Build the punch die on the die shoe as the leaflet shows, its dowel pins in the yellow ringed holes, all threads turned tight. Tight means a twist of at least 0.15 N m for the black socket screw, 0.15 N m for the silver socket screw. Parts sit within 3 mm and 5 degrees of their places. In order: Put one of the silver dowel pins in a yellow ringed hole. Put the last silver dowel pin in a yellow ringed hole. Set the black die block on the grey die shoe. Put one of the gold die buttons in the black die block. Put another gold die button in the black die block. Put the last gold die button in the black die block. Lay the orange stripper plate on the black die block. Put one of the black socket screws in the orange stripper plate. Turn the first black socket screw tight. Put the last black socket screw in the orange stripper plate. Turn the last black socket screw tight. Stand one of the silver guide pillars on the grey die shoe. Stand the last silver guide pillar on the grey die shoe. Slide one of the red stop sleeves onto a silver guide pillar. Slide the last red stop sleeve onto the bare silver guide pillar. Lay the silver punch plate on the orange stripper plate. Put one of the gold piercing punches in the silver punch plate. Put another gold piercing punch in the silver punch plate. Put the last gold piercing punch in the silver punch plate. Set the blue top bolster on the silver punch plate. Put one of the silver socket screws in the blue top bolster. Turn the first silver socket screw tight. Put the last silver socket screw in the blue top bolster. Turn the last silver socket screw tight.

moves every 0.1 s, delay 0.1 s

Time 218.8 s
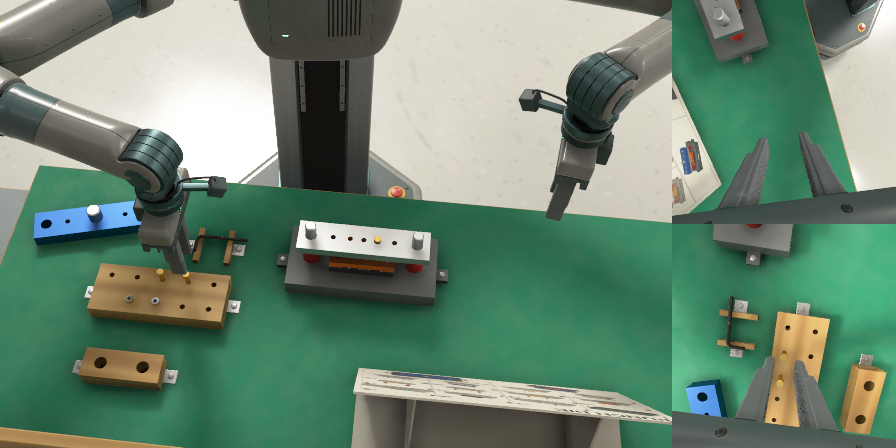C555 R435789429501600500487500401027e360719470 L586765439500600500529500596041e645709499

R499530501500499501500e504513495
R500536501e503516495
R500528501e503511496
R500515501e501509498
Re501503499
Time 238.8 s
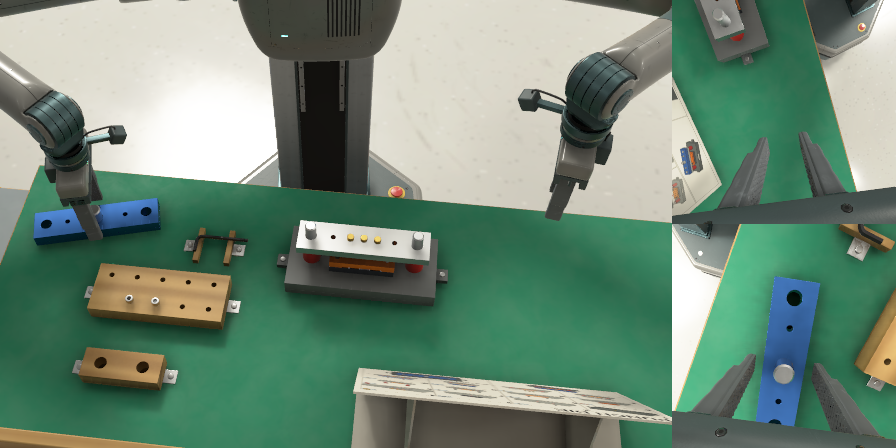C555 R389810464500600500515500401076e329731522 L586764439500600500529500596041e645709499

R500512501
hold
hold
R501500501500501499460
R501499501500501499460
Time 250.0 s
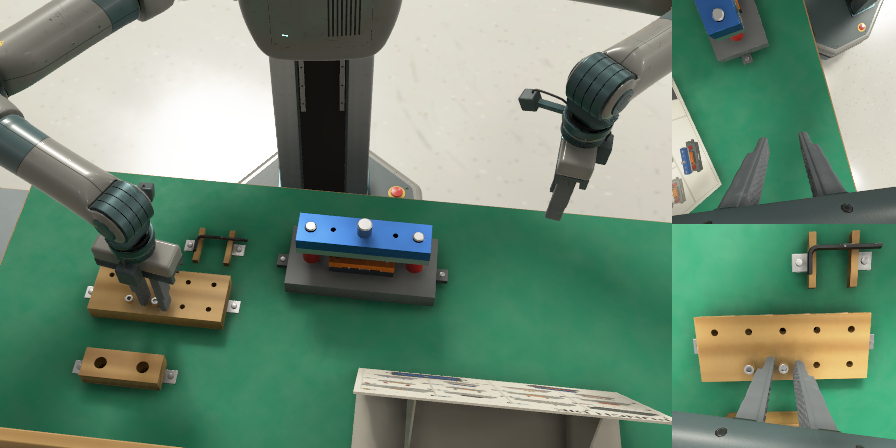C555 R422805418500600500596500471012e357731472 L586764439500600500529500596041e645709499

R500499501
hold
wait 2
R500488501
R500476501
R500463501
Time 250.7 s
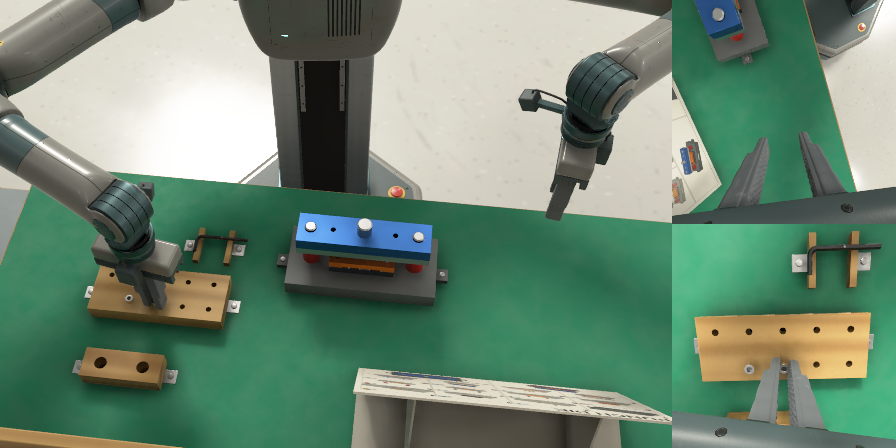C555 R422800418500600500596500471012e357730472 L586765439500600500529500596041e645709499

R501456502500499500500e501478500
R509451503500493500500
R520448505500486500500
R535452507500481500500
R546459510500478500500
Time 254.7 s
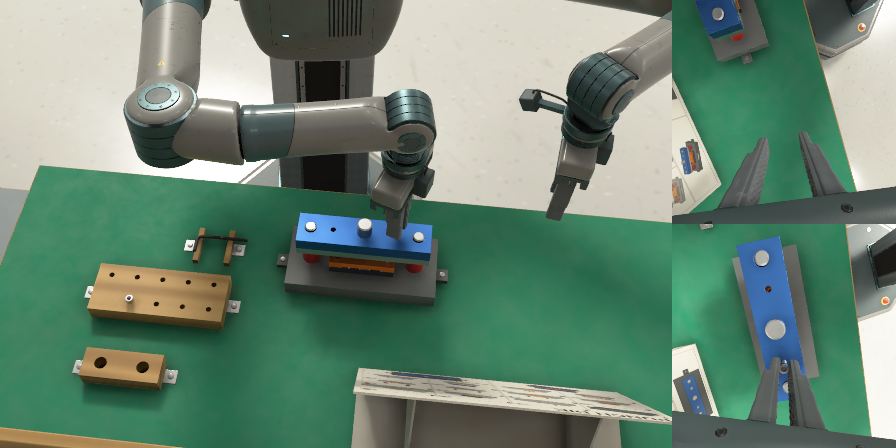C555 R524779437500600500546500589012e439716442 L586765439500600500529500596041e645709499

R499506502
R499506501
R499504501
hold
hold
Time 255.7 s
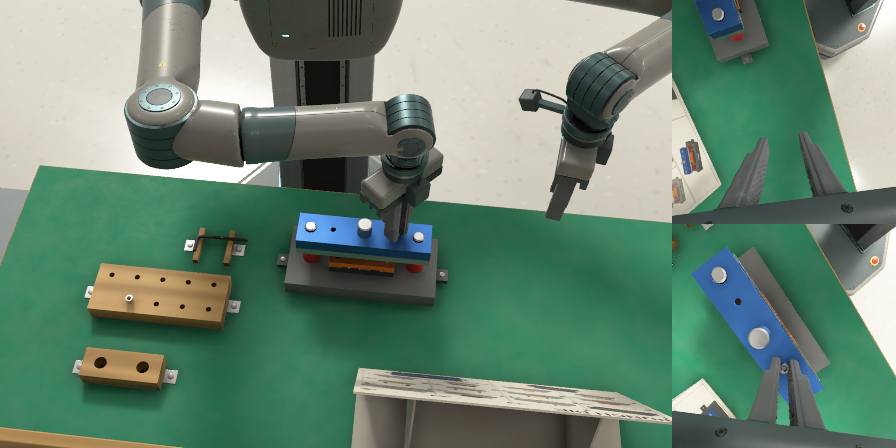C555 R523782437500600500588500548012e439716442 L586765439500600500529500596041e645709499

R500499500500570500500
R500499500499569500500
R500499500499569500500
R500499500499569500500
R500499500499570499500e501489502
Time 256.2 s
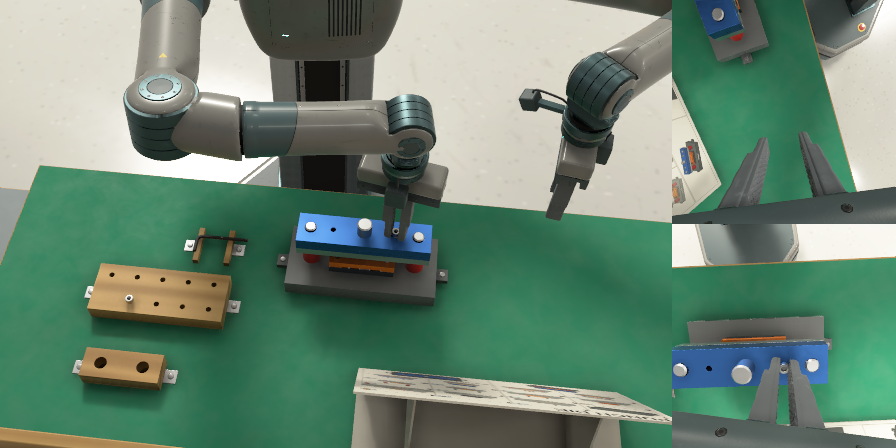C555 R523782437500600500582501442012e439712443 L586765439500600500529500596041e645709499

R500499500499570499500
R500499500499570500500
R500499500499569500500
R500499500499569500500
R500499500499569499500e502487503
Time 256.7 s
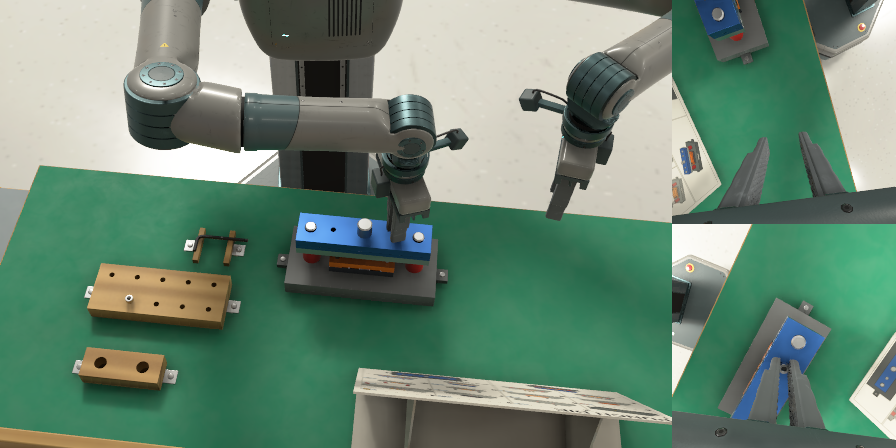C555 R523782437499600500504500400012e439707444 L586765439500600500529500596041e645709499

R500499500499570499500
R500499501499569500500
R500499501499569500500
R500499501499569500500
R500499501499570500500e504485505
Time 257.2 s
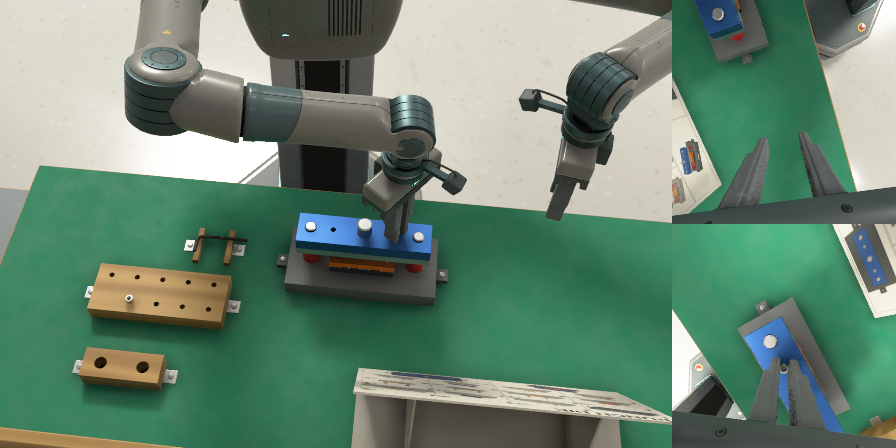C555 R523782437500600500412500453012e440701445 L586765439500600500529500596041e645709499

R500499501499570500500
R500499501499569500500
R500499501500569500500e506482507
R500499501500569500500
R500499501500570500500
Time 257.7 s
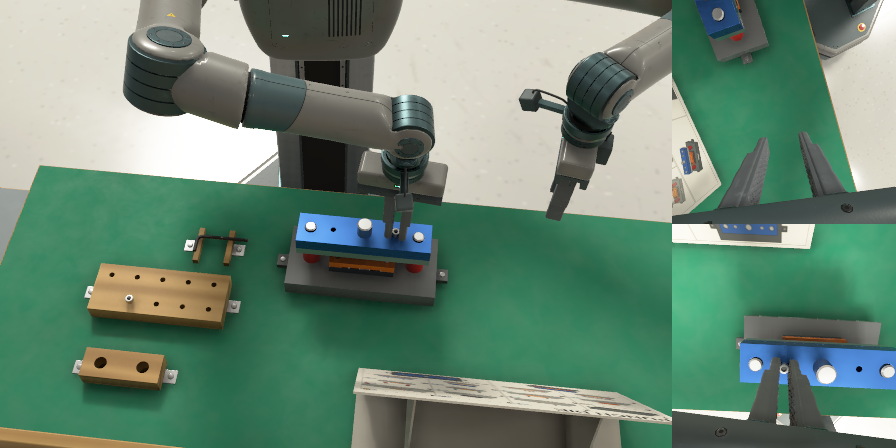C555 R523782437500600501409499541012e442694448 L586765439500600500529500596041e645709499

R500499501499562500500
R500499501499524500500
R500498501500479500510
R500497501500446500507
R498497500500432500500
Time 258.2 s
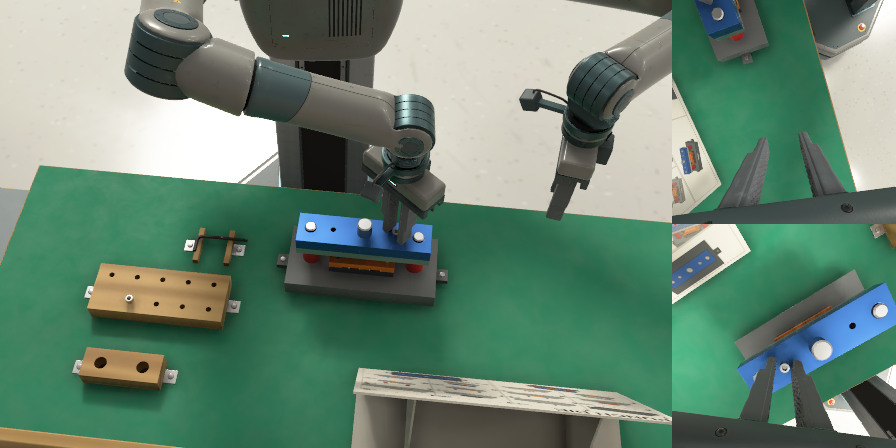C555 R524781437500600500414499550019e443692449 L587765439500600500529500596041e645709499

R498497500500429499500
R499498501500429499500
R499499501500429500500
R499499501500429500500
R499499501500429500500e499516495
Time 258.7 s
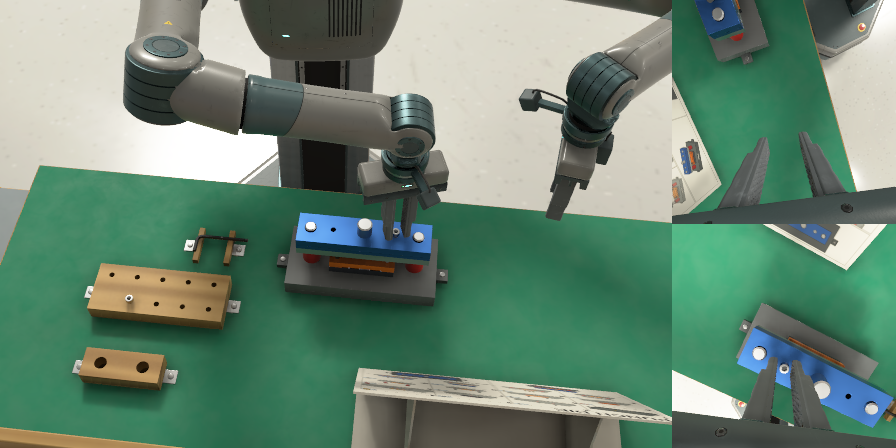C555 R524781437500600500408500460019e440700446 L586765439500600500529500596041e645709499

R499499501500429500500
R499499501500428500500
R499499502500428500500
R499499501500428500500
R499500501500429500500
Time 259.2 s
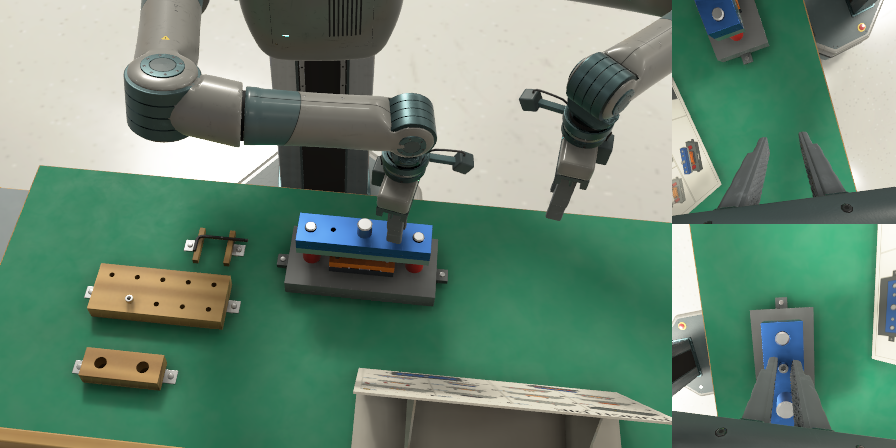C555 R524781437500600500499500400019e439706444 L586765439500600500529500596041e645709499

R499500501500429500500
R499499501500429500500e500511498
R499499501500429500500
R499499501500429500500
R499499502500428500500
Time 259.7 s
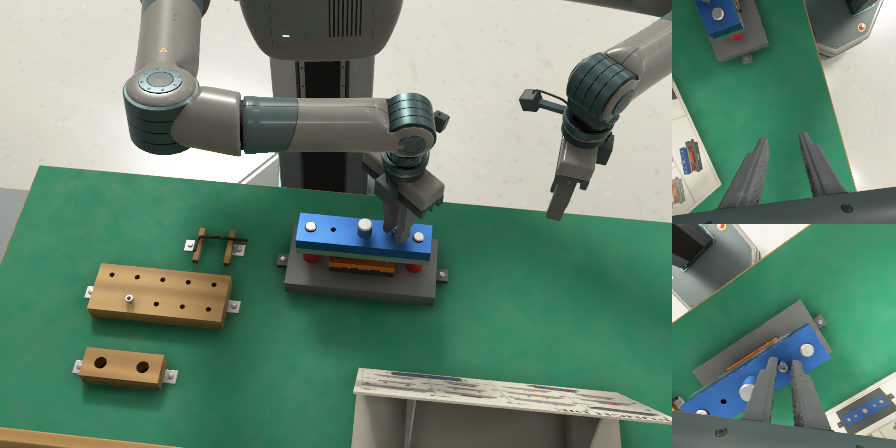C555 R524781437500600500580500440019e439711443 L586765439500600500529500596041e645709499

R499499501500428500500
R499499501500428500500
R499499501500429500500
R499500502500429500500
R499499501500429500500e502507499
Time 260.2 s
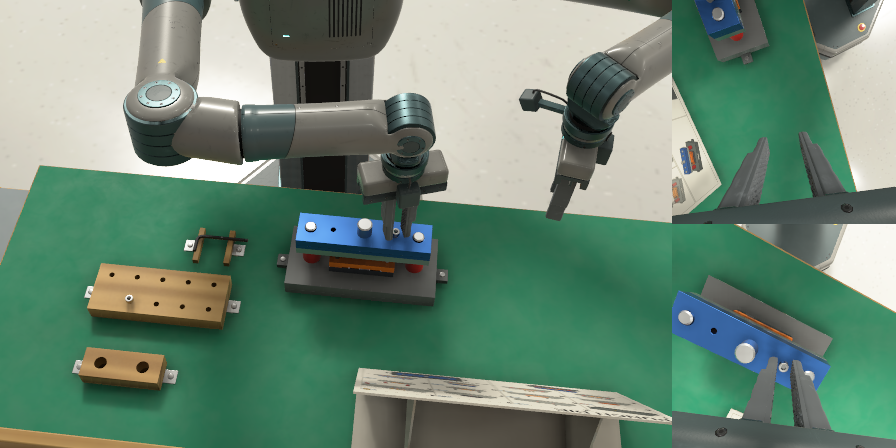C555 R524781437501600500587500549019e438716442 L586765439500600500529500596041e645709499

R499499501500429500500
R499499501500432500500
R499499501500452500500
R499499501500478500482
R499499501499514500500
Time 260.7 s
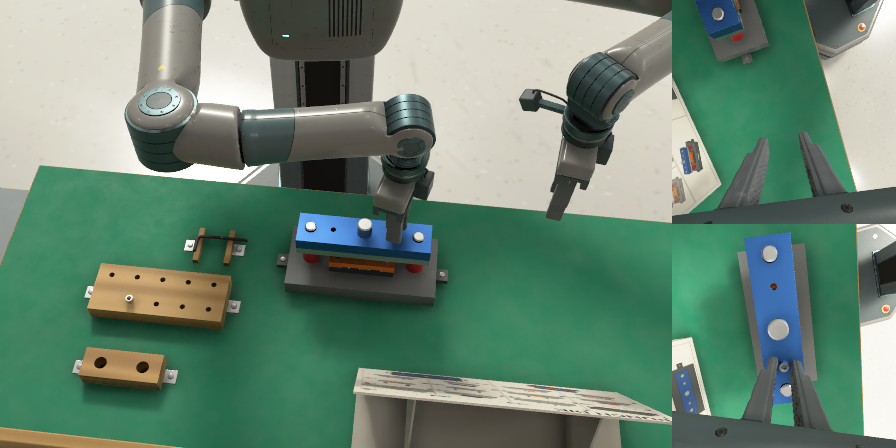C555 R524781437500600501534499594011e439718442 L586765439500600500529500596041e645709499

R499499501499543500500
R499499501500562500500
R499499501500570500500
R499499501500571500500e501492501
R499499502500572500500
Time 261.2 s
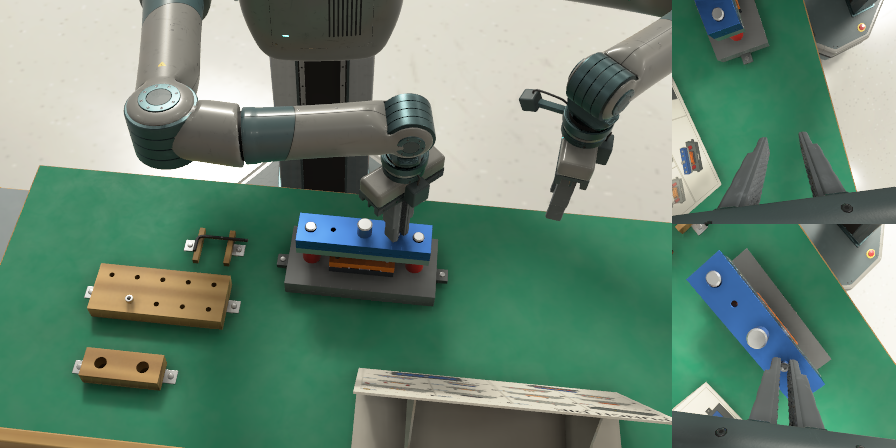C555 R524781437500600500591500541011e439716442 L586765439500600500529500596041e645709499

R499499502500571500500
R499499502500571500500
R500499502500571500500e502490502
R500499502500572500500
R500499502500572499500
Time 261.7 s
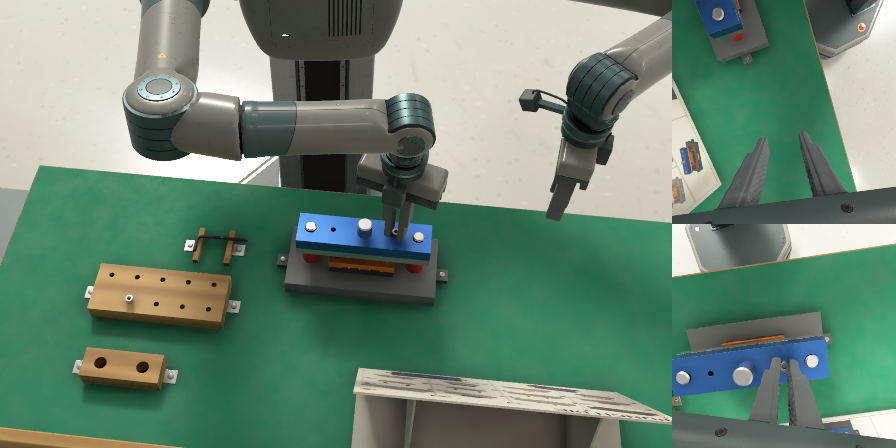C555 R523781437500600500581500442011e439711443 L586765439500600500529500596041e645709499

R500499502500571499500
R501499501500571499500
R501499501500571500500
R501499501499572500500e503488503
R501499501499572499500
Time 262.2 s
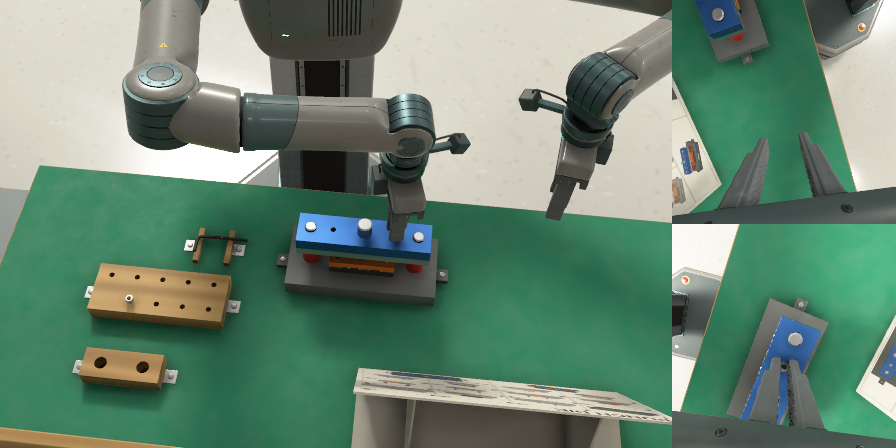C555 R523781437499600500480500402011e439707444 L586764439500600500529500596041e645709499

R501499501499572499500
R501499500499571499500e503486504
R501499500499571500500
R501499500499571500500
R500499500499572500500
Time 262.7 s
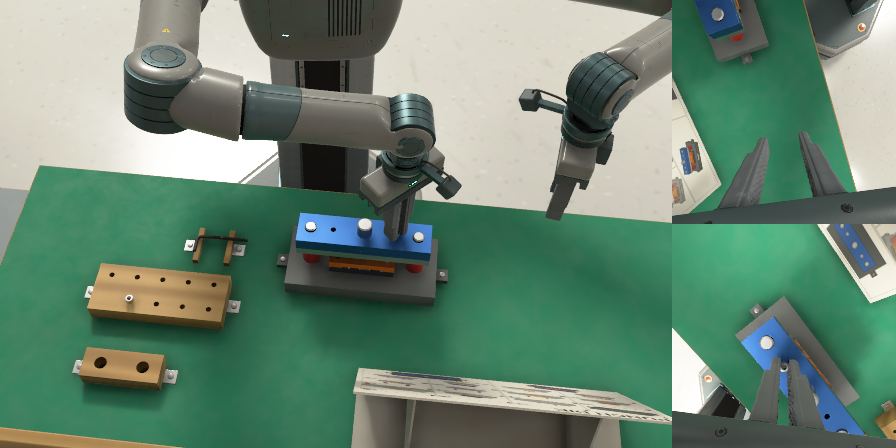C555 R523781437499600501405499468011e440701446 L586764439500600500529500596041e645709499

R500499500499572499500e504482506
R500499500499571500500
R500499500499571500500
R500499500499571500500
R499499500499568500500
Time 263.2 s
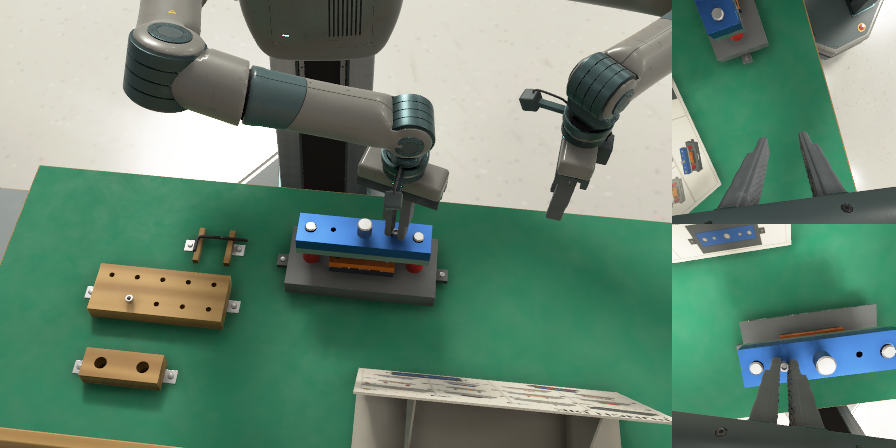C555 R524781437500600501418499557011e442693448 L586765439500600500529500596041e645709499

R499499500499548500500
R499499500499526500500
hold
hold
hold
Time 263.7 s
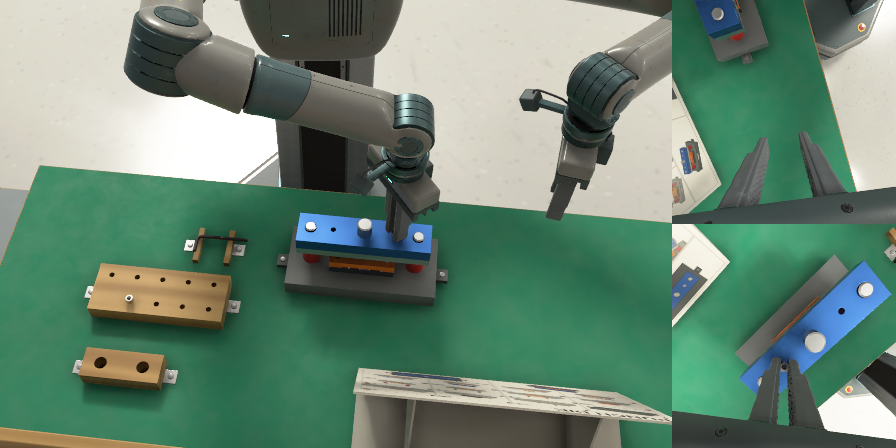C555 R524781437500600500450500586011e443689450 L586765439500600500529500596041e645709499

R499499500500500500500
hold
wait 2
R498499500500477500510
R498499500500453500508
R498499500500435500500
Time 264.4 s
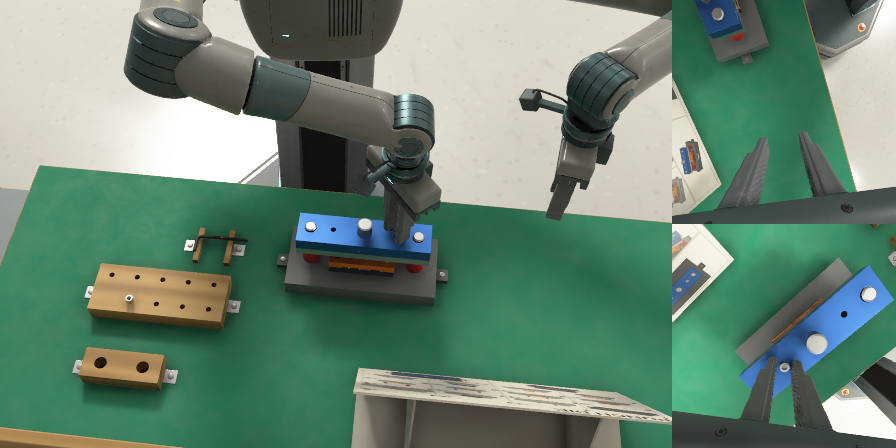C555 R524781437500600501432499574019e442691449 L586765439500600500529500596041e645709499

R499499501500430500500
R499499501500429500500
R499499501500429500500e497518494
R499500501500429499500
R499499501500429499500
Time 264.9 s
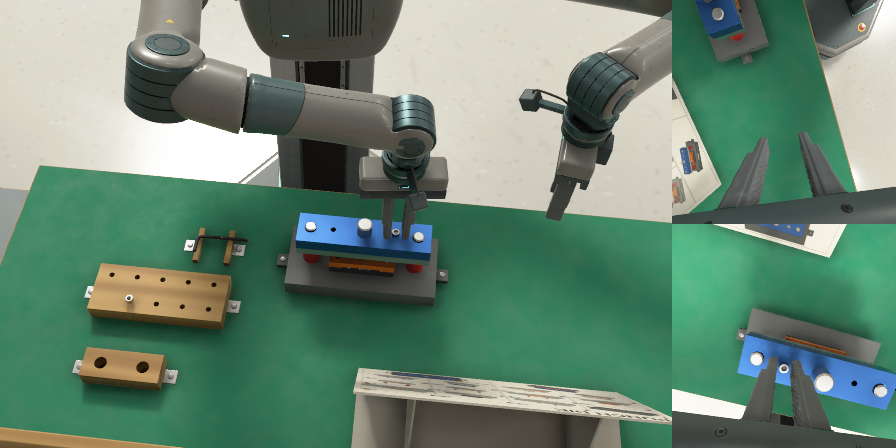C555 R524781437499600500402500480019e440699446 L586765439500600500529500596041e645709499

R498500501500429500500
R499499501500428500500
R499499501500428500500
R499499501500428499500e499515496
R499499501500429500500
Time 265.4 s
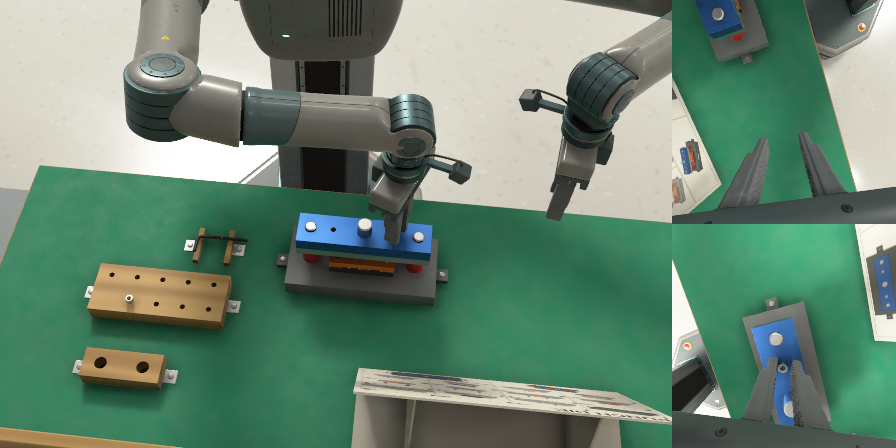C555 R524781437500600500469500405019e439706444 L586765439500600500529500596041e645709499

R499499501500429500500
R499499502500429500500
R499500502500429500500
R499500501500429500500
R499499501500429500500
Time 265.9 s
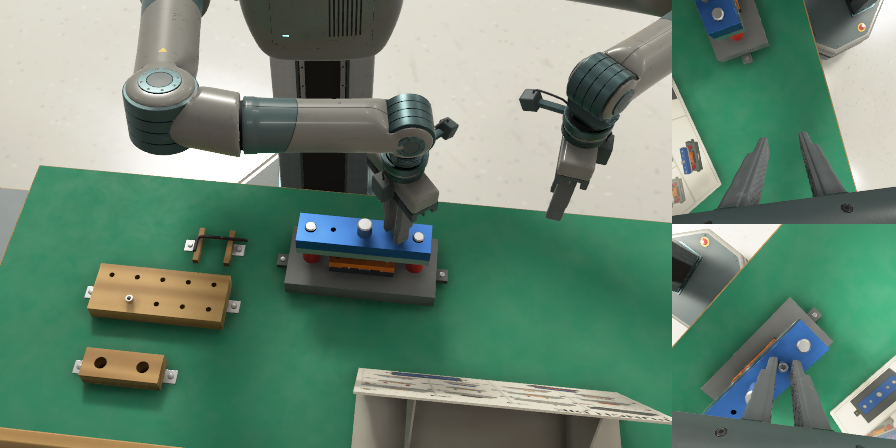C555 R523781437500600500566500425019e439711443 L586765439500600500529500596041e645709499

R499499501500428500500e501508499
R499499501500428500500
R499499501500428500500
R499499501500429500500
R499499501500429500500
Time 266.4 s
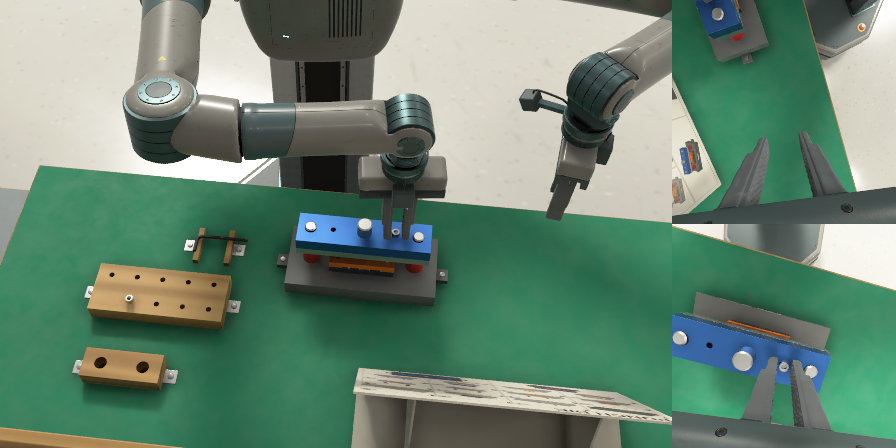C555 R523781437500600500595500530019e438715442 L586765439500600500529500596041e645709499

R499499501500429500500
R499499501500429500500
R499499501500432500500
R499499502500452500500
R499499501500478500482
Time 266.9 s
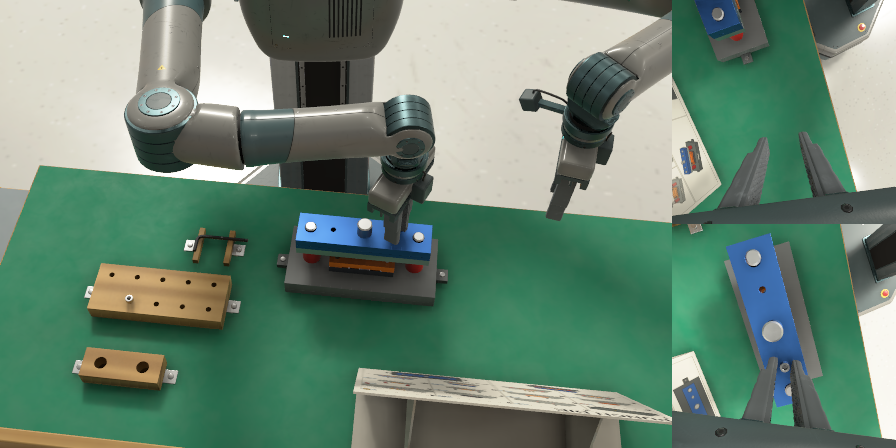C555 R524781437500600501535499594019e439719442 L586765439500600500529500596041e645709499

R499499501499514500500
R499499501499543500500
R499499500499562500500e501491501
R499499501500570500500
R499499501500572500500
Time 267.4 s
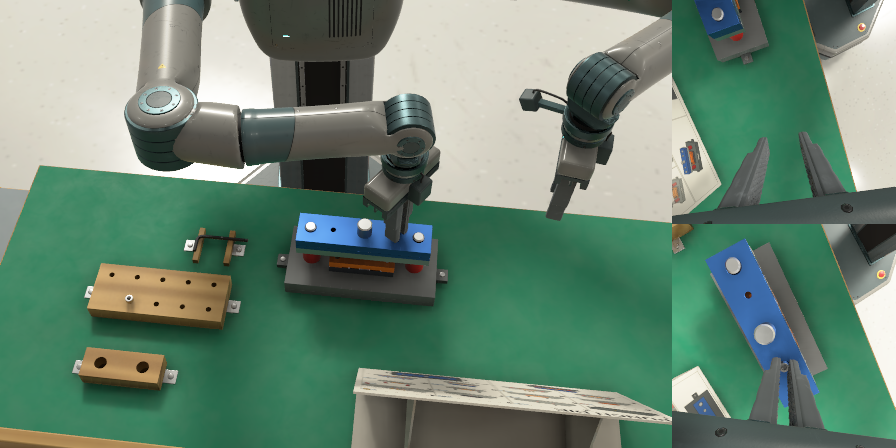C555 R524781437500600500586500551011e439717442 L586764439500600500529500596041e645709499

R499499501500572500500
R499499501500571500500
R499499501500571500500
R499499501500571500500
R499499501500571500500e501489502
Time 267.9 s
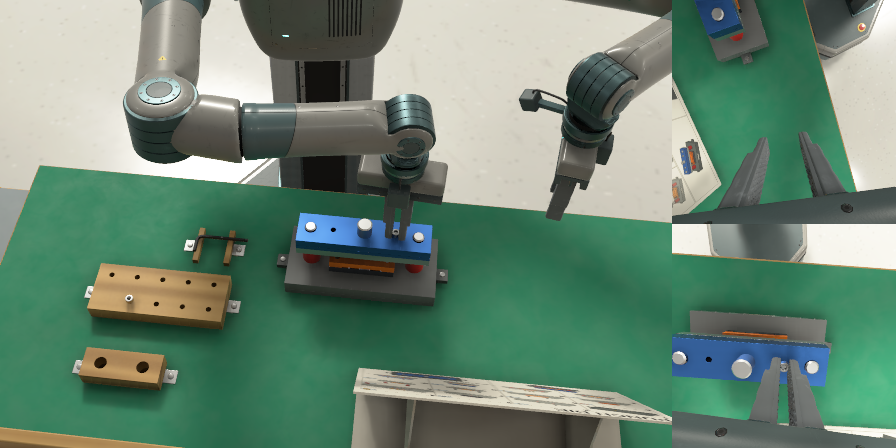C555 R523781437500600500587500451011e439713443 L586765439500600500529500596041e645709499

R499499501499572500500
R499499501499572500500
R499499501499572500500
R500499501500571500500
R500499500500571500500
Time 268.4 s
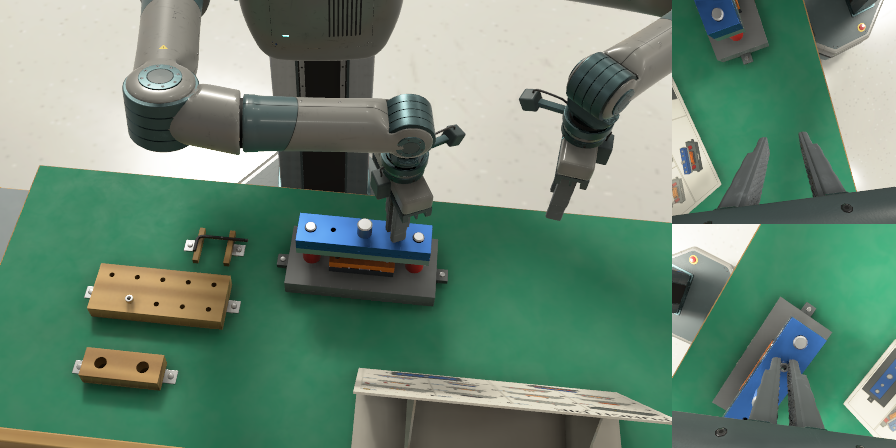C555 R523781437499600500501500400011e439708444 L586765439500600500529500596041e645709499

R500499500499571500500
R500499500499571500500e502485504
R500499500499571500500
R500499500499572500500
R499499500499572500500
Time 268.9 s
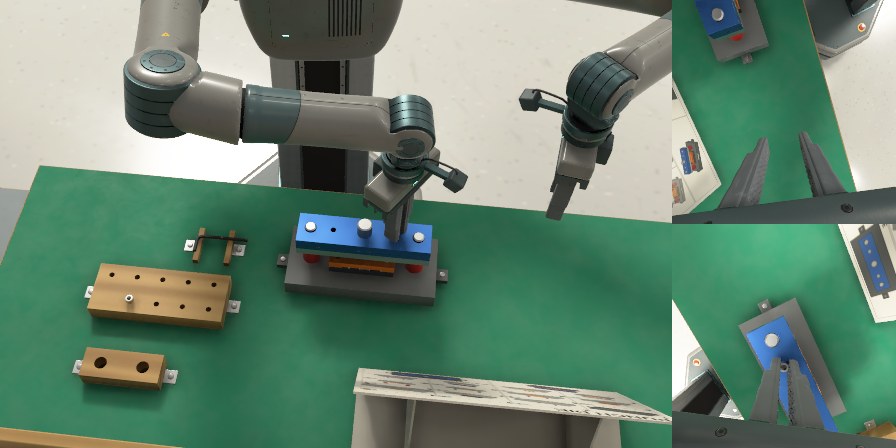C555 R523781437499600501420500440011e440702445 L586765439500600500529500596041e645709499

R499499500499572500500
R499499500499571500500
R499499500499571500500
R499499500499571500500
R499499500499572500500
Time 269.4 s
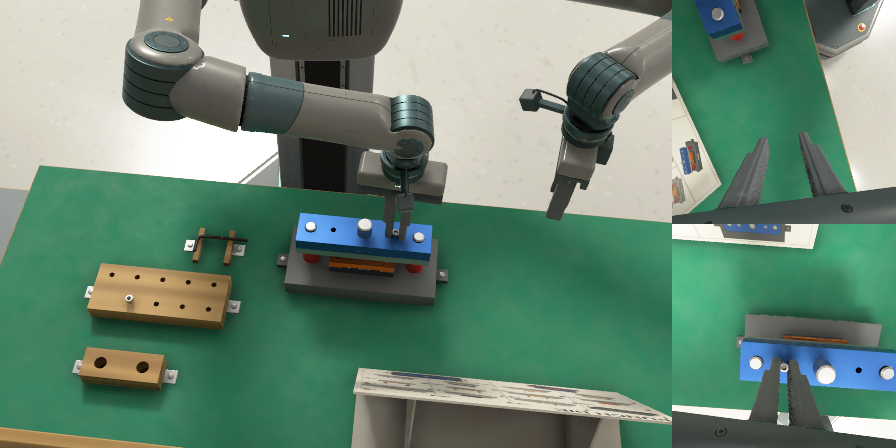C555 R524781437500600501413500549011e441696447 L586765439500600500529500596041e645709499

R499499500499564501500e508481508
R499499500500525501500
R499499500500480500510
R499499500500446500508
R498499500499433500500
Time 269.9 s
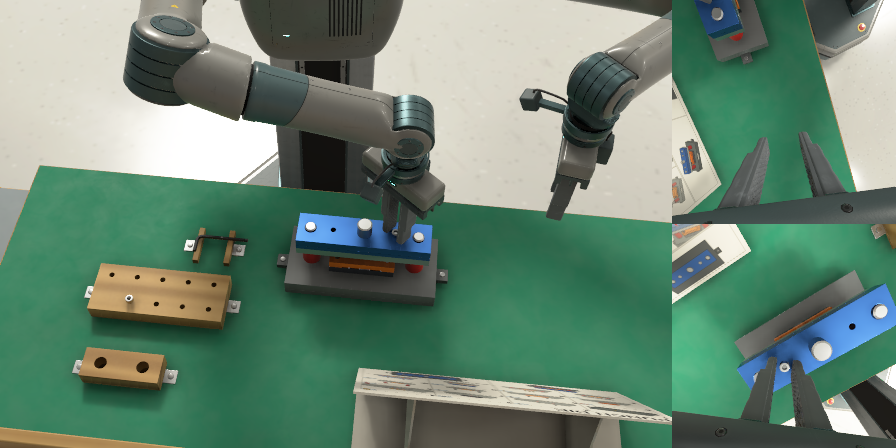C555 R524781437500600501413500550019e441694448 L586765439500600500529500596041e645709499

R498500501499429500500
R498499501500429500500
R499499502500429500500
R499499501500429500500
R499500501500429500500e499515496
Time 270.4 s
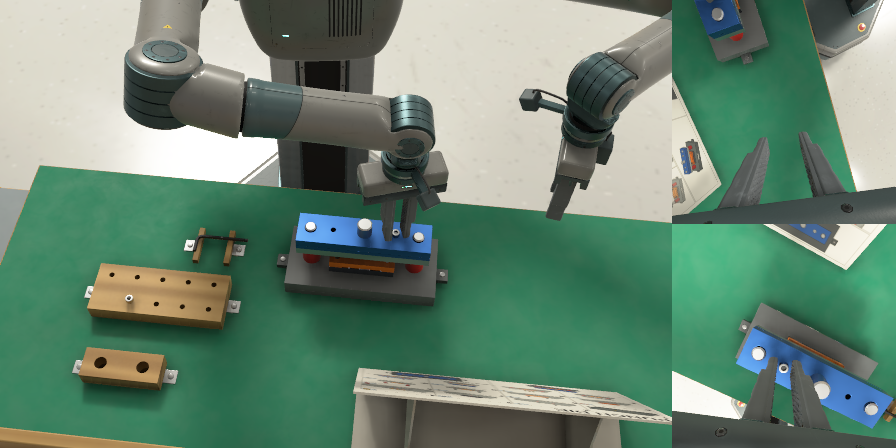C555 R523781437500600500413500451019e440702445 L586765439500600500529500596041e645709499

R499500501500429500500
R499499501500428500500
R499499501500428500500
R499499501500428500500
R499499501500429500500
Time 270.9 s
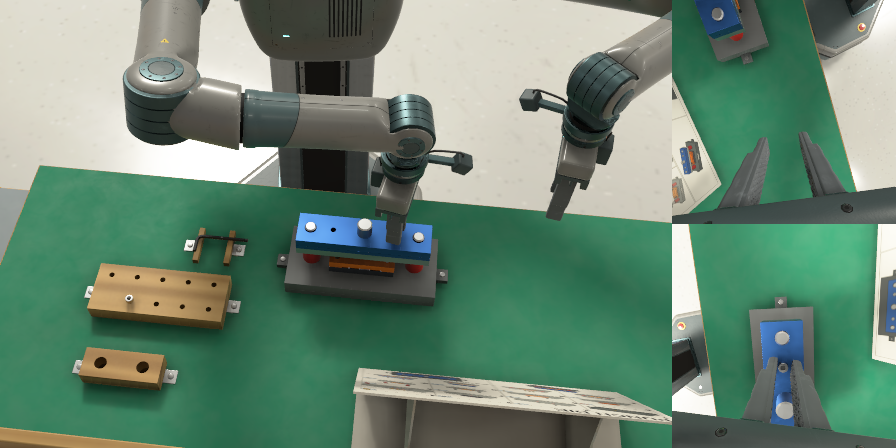C555 R523782437500600500489500401019e439707444 L586765439500600500529500596041e645709499

R499499501500429500500
R499499501500429500500
R499499501500429500500e501510498
R499499502500429500500
R499499501500429500500
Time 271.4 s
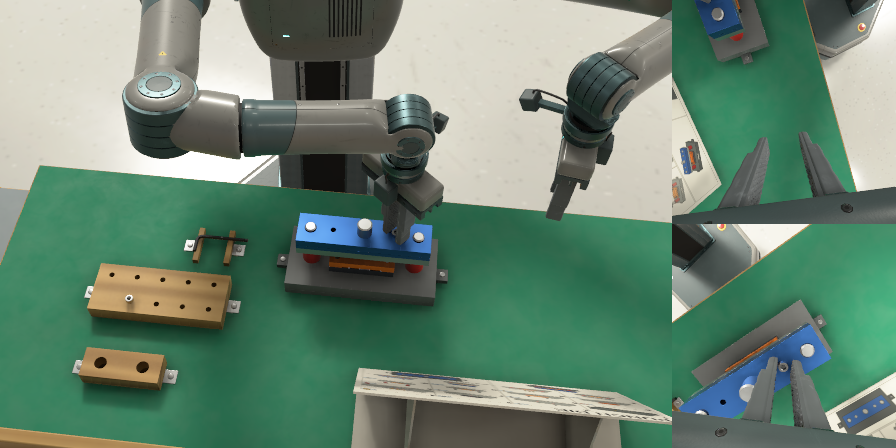C555 R523781437500600500586500449019e438712443 L586764439500600500529500596041e645709499

R499499501500428500500
R499499501500428500500
R499500501500428500500
R499499501500429500500
R499499501500429500500
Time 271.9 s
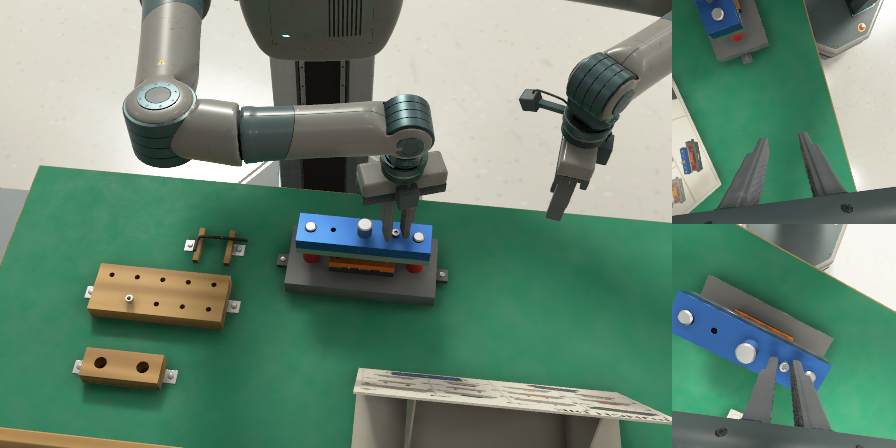C555 R523781436501600500592499540019e438717442 L586765439500600500529500596041e645709499

R499499502500429500500
R499499502500432500500
R499499501499452500500
R499500501499474500500
hold
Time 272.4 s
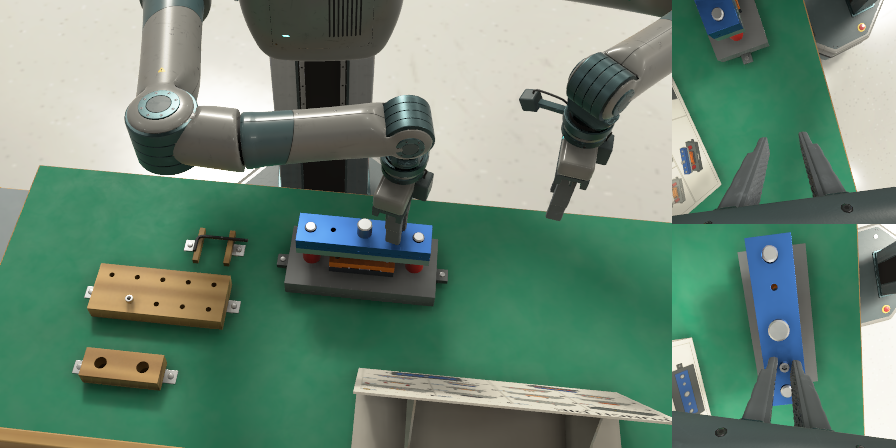C555 R523782437500600500533500594019e438720442 L586765439500600500529500596041e645709499

hold
R499499501
hold
R499499501500513500482e501495501
R499498501500535500500
R499498501500555500500
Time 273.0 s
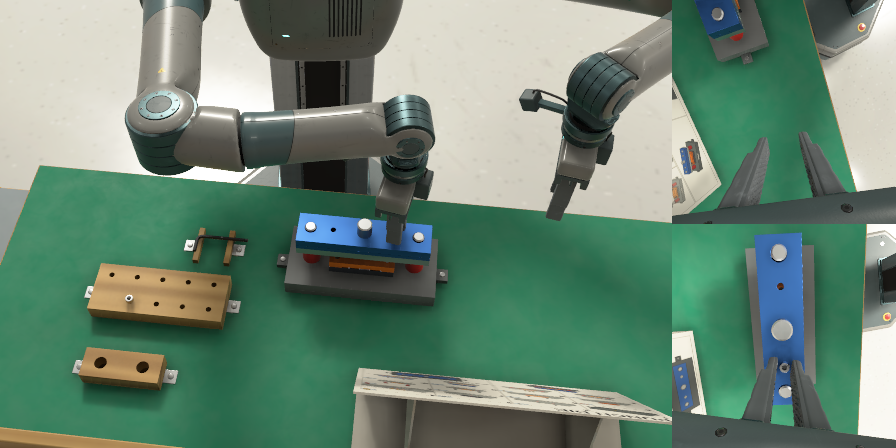C555 R524782437500600500538500593011e438718442 L586765439500600500529500596041e645710499

R499499501500567500500
R499499501500570500500
R499499501500571500500
R499499501500571500500
R499499501500572500500
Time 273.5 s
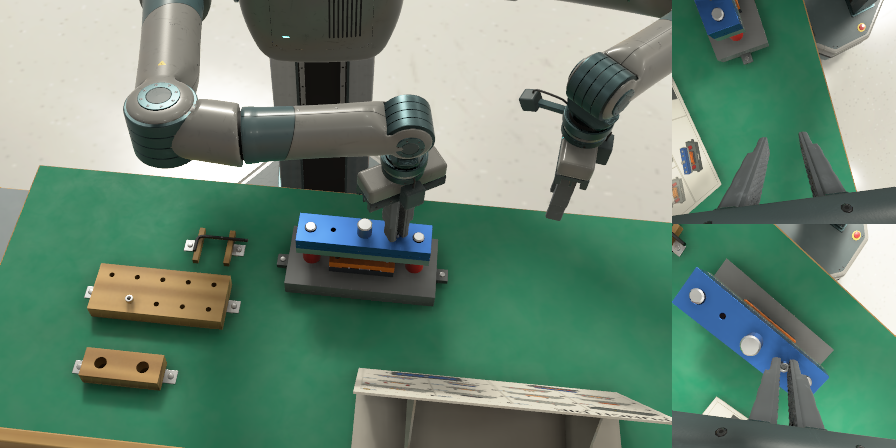C555 R523782437500600500598500522011e438715442 L586765439500600500529500596041e645710499

R499499501500572500500
R499498501500572500500
R499498501500571500500
R499498501500571500500e502487502
R499498501500571500500
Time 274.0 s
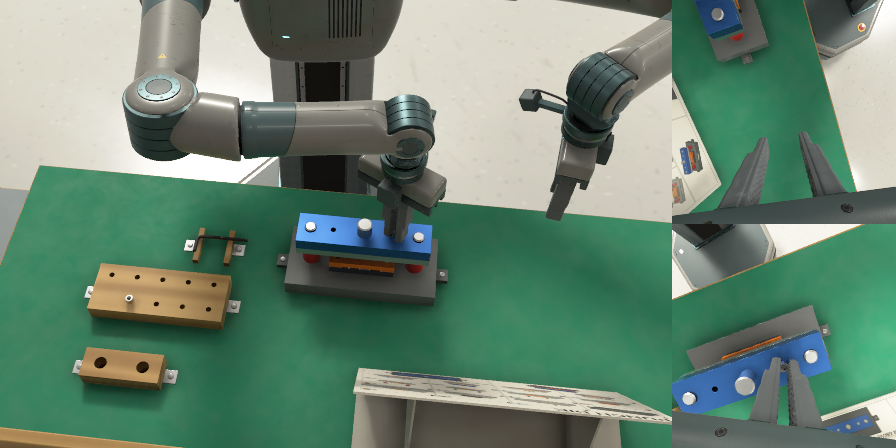C555 R523782437500600500560500420011e438712443 L586765439500600500529500596041e645710499

R500499501500572500500
R500499501500572500500
R500499501500572500500
R500499501499571500500
R500499501499571500500
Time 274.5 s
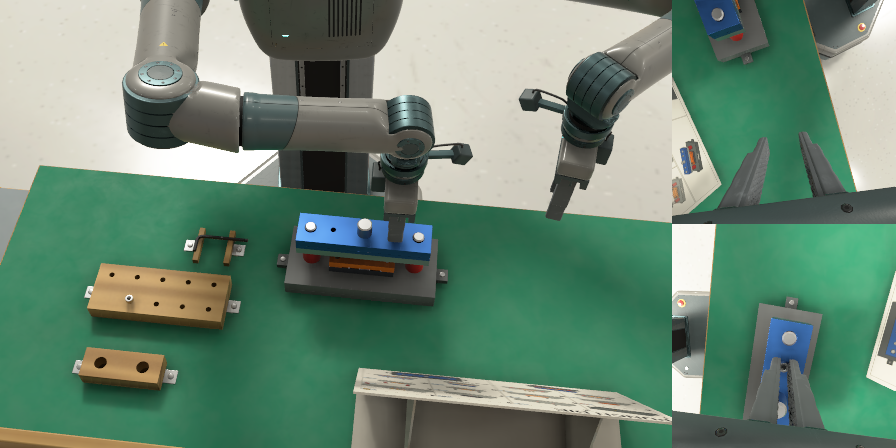C555 R523782437500600500470500405011e439706444 L586765439500600500529500596041e645709499

R500499501499571500500
R499498500499571500500e504485504
R499498500500572500500
R499498500500572500500
R499498500499572500500
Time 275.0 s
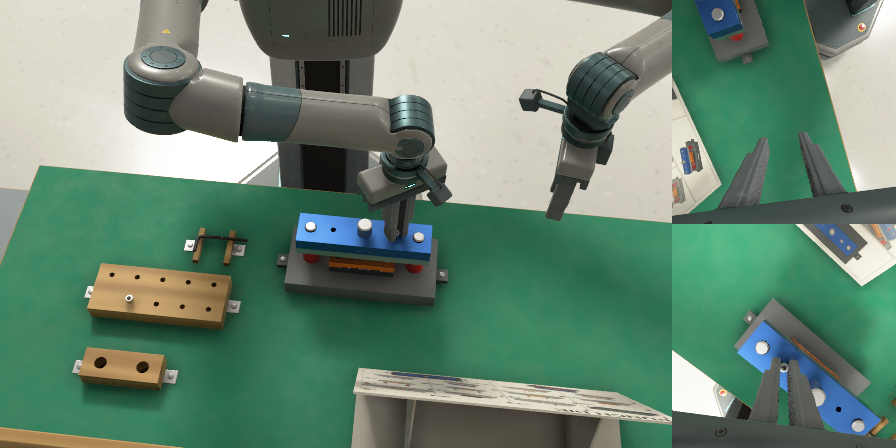C555 R523782437500600501401500489011e440700446 L586765439500600500529500596041e645709499

R499498500499571500500e507481507
R499498500499571500500
R499498500500571500500
hold
R499498500500502500500
